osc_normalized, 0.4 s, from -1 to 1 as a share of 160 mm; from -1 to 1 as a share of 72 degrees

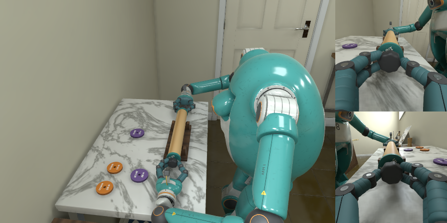R 333 -211 52, 1 100 1, 100 -1 0, 29, tips 0 -24 145, 12 23 146, -12 22 146. L 336 202 52, -1 -100 2, -100 1 -2, 30, tips 0 23 145, 12 -23 146, -12 -24 146. Base. Camera 234 934 721, 13 -85 -51, -99 -14 -3

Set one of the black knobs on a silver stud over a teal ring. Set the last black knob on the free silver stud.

[0.000, 0.014, 0.000, -0.001, 0.108, 0.000, 0.77, 0.000, 0.000, 0.000, 0.000, 0.000, 0.000, 0.000, 0.000, 0.000, 0.001, -0.018, 0.000, 0.001, -0.123, 0.007, 0.76, 0.000, 0.000, 0.000, 0.000, 0.000, 0.000, 0.000, 0.000, 0.000, 0.000, 0.000, 0.000]
